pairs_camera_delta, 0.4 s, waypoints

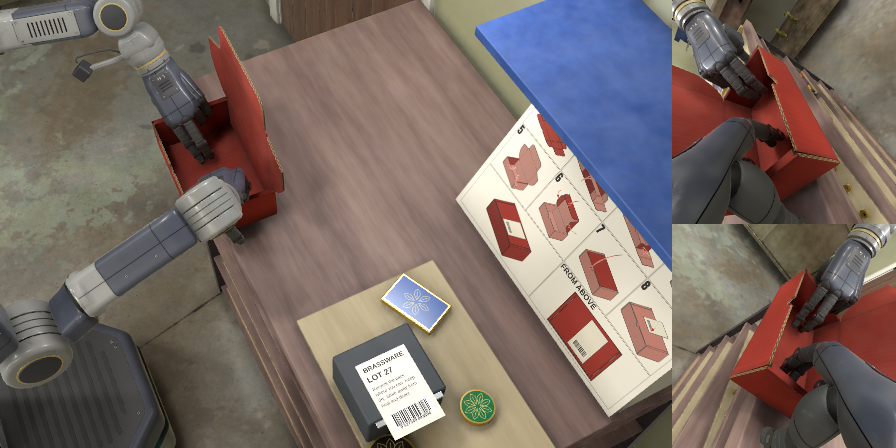R -167 -8 1295, 25 46 85, -34 -79 52, 60, tips 15 10 124, 24 85 126, 6 84 125, -10 41 62, -21 39 59. L -253 -160 1401, 23 40 89, -49 -74 46, 96, tips 15 12 123, 23 -106 124, 6 -106 125, -11 -42 56, -22 -39 59. Base. Camera 1878, 0 -54 -84

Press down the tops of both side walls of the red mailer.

R: position x=-2 y=+13 z=+12 rotation rx=-1.7 ry=-1.4 rz=+1.2 grip=-1 thumb thumb_x=+0 thumb_y=+0 thumb_z=+0 index index_x=+0 index_y=-1 index_z=-1 middle middle_x=+0 middle_y=+0 middle_z=+0 ring ring_x=-1 ring_y=-1 ring_z=+10 little little_x=+0 little_y=-1 little_z=+0 | L: position x=-6 y=+10 z=+20 rotation rx=-0.9 ry=-1.8 rz=+0.8 thumb thumb_x=+0 thumb_y=+0 thumb_z=+1 index index_x=+0 index_y=+0 index_z=+0 ring ring_x=+1 ring_y=+2 ring_z=+17 little little_x=+1 little_y=+0 little_z=-1 | base forward=+0 left=+0 turn_left=+0.0
